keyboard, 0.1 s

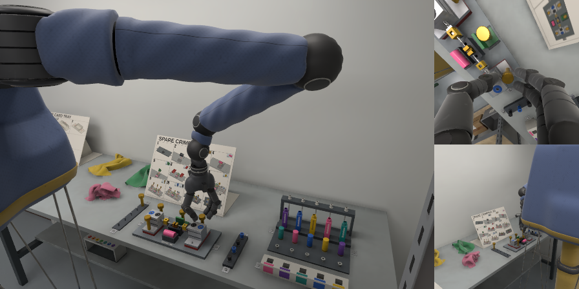R -75 643 879, 0 100 0, 90 1 44, 28, tips 0 -26 177, 15 25 178, -15 25 178. Base. Camera 1543, -1 38 92, 100 3 0

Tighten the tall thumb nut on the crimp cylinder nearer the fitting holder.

> e1 x10 thumb 0 1 0 middle 0 -1 0
